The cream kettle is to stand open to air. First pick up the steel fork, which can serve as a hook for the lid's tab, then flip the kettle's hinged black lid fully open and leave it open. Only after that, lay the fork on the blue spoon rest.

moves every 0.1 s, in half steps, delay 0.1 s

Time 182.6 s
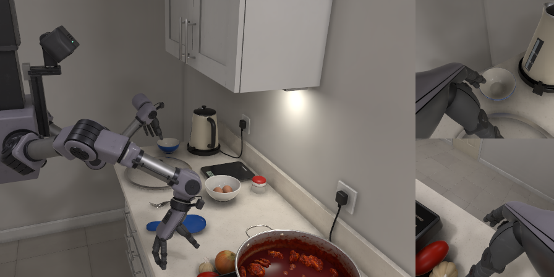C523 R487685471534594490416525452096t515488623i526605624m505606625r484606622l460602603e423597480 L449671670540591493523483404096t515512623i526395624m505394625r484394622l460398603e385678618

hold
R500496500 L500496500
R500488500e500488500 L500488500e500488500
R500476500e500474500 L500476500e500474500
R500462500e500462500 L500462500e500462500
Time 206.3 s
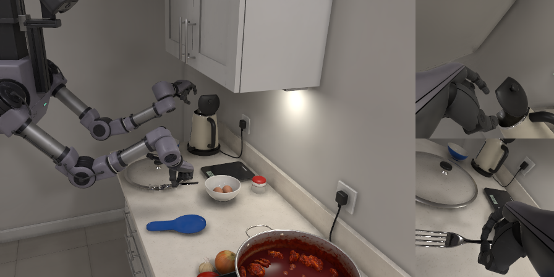C523 R479677561497600501547500588000t515537608i521552609m505544568r488541561l473539555e396654541 L484622675536576555464565433027t515482625i523425625m505456574r489460566l473462559e392646625

R505502476498538501500 L451490491480500493500
R504502479501538502500 L472494495489498497500
R503502477501538502500 L492498498497498499500
R504502479501538502500
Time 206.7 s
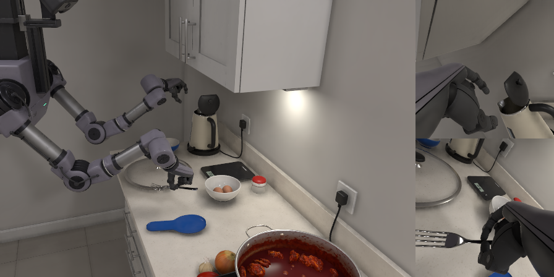C523 R479678556496600502570501571000t515537608i521552609m505544568r488541561l473539555e392658540 L476621673539580545467558425027t515482625i523425625m505456574r489460566l473462559e388649621

R504502479501538502500
R504502479500538500500
R504502479500538500500
R502502480501536502500t503505497
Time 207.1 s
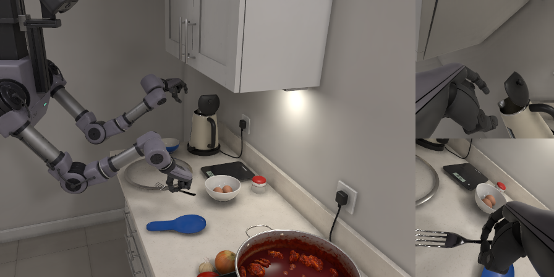C523 R480679551496600504588502548000t515537608i521552609m505544568r488541561l473539555e389660540 L476621673539580545467558425027t515482625i523425625m505456574r489460566l473462559e388649620

R503502482501536502500
R503502482501538502500
R503502482500538500500
R504500479500538500500
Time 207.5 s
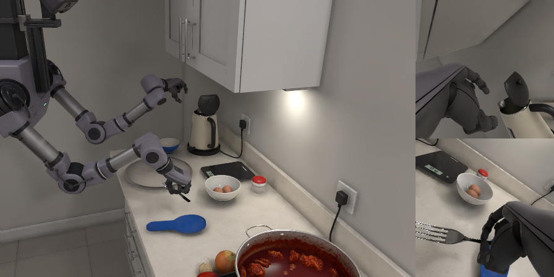C523 R481679547496600507598502521000t516537608i521552610m505544568r488541561l473539555e386662542 L476621673539580545467558425027t515482625i523425625m505456574r489460566l473462559e388649620

R502502480503536501500
R503502482503536501500
R502502483501538502500
R503502485500538500500
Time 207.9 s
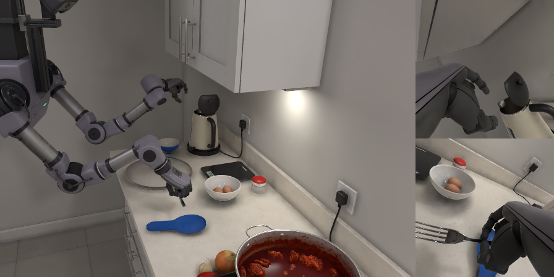C523 R482679543498600510600503493000t516537608i521552610m505544568r488541561l473539555e385662544 L476621673539580545467558425027t515482625i523425625m505456574r489460566l473462559e388649620

R503502485500536500500
R500502484502538499500
R500500484502538499500
R500502484500538500500
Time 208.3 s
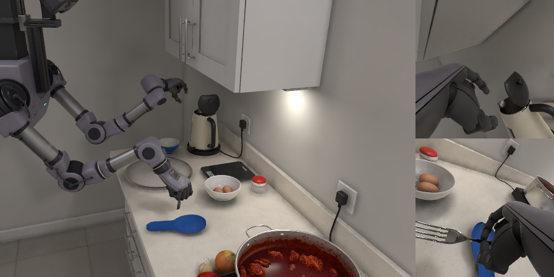C523 R482680540501599511594503465000t516537608i521552610m505544568r488541561l473539555e384662546 L476621673539580546467558425027t515482625i523425625m505456574r489460566l473462559e388649620

R501500486503538501500
R499500487503538501500
R499500487500536500500
R497502488500536500500
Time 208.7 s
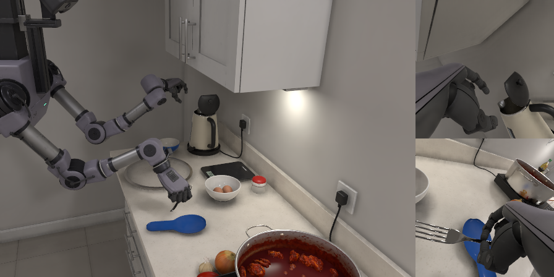C523 R482680536504599512578504437000t516537608i521552610m505544568r488541561l473539555e385661549 L476621673539580546467558425027t515482625i523425625m505456574r489460566l473462559e388649620

R497502488502538499500
R497500488502538499500
R496500489502538499500
R497500490501538497500
